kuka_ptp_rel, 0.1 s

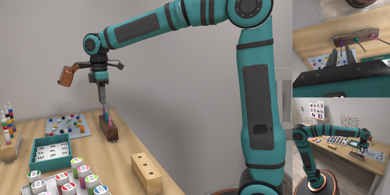R joints 63 1 103 0 76 -45, 336 -539 119, 1 0 -100, 32 95 0, 26. Base. Camera 796 363 379, -58 -77 -25, -79 62 -6

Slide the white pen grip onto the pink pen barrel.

PTP_REL {A1 -0.45, A2 0.19, A3 -1.83, A4 0.02, A5 1.57, A6 1.41}
